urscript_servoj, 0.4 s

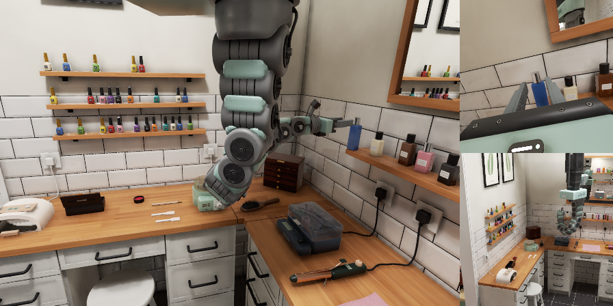R joints -78 2 -18 34 -62 -14 8, 427 484 472, 82 57 1, 57 -82 0, 40. Torso joints 411. Base. Camera 174 -563 647, -18 94 -30, 98 19 2
servoj([-1.3558, 0.0292, -0.3154, 0.6018, -1.0852, -0.2397, 0.1462])
rq_move(161)
set_torso([0.411])
set_base([0.000, 0.000, 0.0000])

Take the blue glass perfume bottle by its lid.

servoj([-1.1794, 0.0558, -0.2651, 0.5658, -0.8628, -0.2448, 0.0931])
set_base([0.000, 0.000, 0.0001])
